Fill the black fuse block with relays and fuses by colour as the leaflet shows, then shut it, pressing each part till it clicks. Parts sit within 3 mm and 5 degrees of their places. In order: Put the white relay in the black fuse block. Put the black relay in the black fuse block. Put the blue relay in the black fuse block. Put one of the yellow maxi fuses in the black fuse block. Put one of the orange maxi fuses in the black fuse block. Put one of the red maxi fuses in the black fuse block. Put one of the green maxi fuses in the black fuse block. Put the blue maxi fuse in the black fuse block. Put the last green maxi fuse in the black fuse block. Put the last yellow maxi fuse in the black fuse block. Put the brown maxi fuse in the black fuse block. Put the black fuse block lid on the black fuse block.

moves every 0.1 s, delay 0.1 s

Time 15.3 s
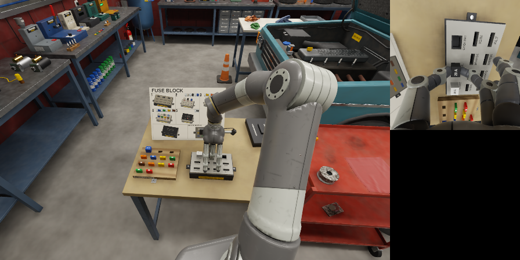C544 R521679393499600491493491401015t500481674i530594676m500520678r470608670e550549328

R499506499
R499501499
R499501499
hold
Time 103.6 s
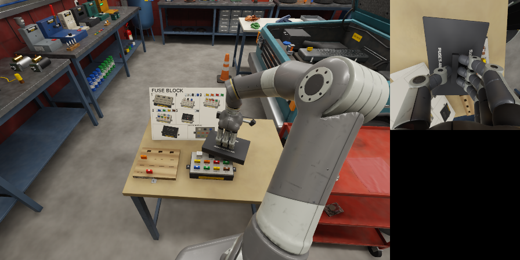C544 R536661394499600496465496407010t500482676i530516678m500515678r470515678e560542315

R470503476499480501500
R477507482499488501500
R484510488499495500500
R492514494500499500500
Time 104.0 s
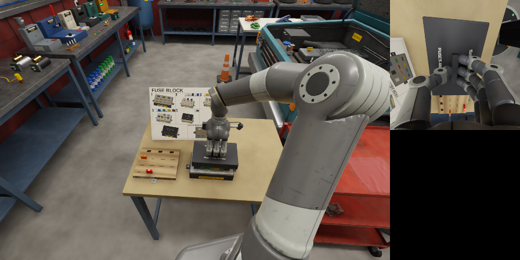C544 R522663383500600495493495400010t500482676i530516678m500515678r470515678e557540312

R497513498
R500507499
hold
hold
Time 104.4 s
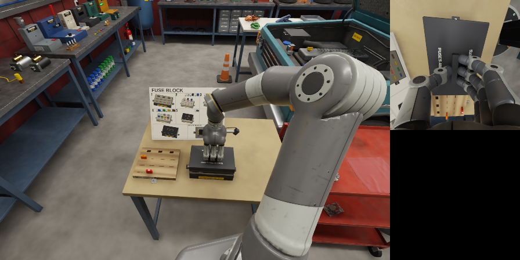C544 R520667382500600495494495400010t500482676i530516678m500515678r470515678e557541314

hold
R500500499499499501500
R499502499
R500503499499499501500
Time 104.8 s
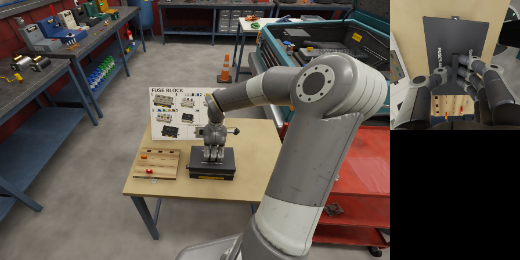C544 R520667382499600494494494400010t500482676i530516678m500515678r470515678e557541314

R500504500
R500504500
R500505500
R500506499
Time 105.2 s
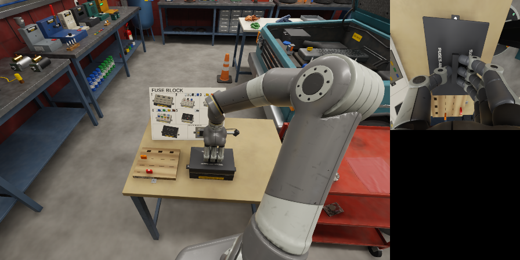C544 R520669382499600493495493400010t500482676i530516678m500515678r470515678e558542315

R500507500
R500507500
R500509500
R500512500
